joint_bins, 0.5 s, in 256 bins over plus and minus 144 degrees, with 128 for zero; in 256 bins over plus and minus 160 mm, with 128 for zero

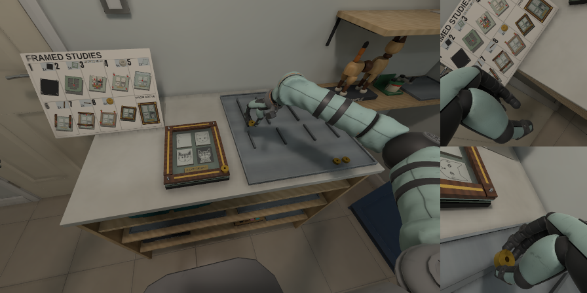R joints 59 62 -45 92 91 -70 29, 586 -242 91, -1 0 -100, 87 50 -1, 16, tips 13 24 104, 20 54 105, 5 53 105. L joints 22 122 -31 112 129 -34 2, 436 442 177, 0 0 -100, -97 25 0, 11, tips 13 -23 104, 13 -56 105, 6 -36 62. Torso joints 242. Base. Head -12 42. Camera 140 -16 513, 63 -15 -76, -20 -98 3

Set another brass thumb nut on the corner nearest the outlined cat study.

139 109 127 105 138 123 102 5 128 128 128 128 128 128 128 128 128 128 128 128 128 128 128 128 32 128 128 128 128 128 128 128 128 128 128 128 128 128 128 128
